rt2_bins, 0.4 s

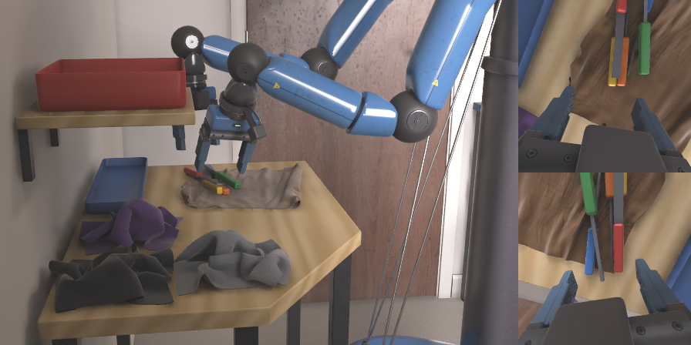R 585 -97 76, -7 13 -99, 89 47 0, 79. L 548 108 75, 21 -33 -92, -96 -24 -13, 78. Base. Camera 638 1354 402, -13 -96 -27, -99 13 0

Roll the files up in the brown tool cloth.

0 126 130 121 133 130 105 22 123 90 118 148 148 142 28 128 128 128
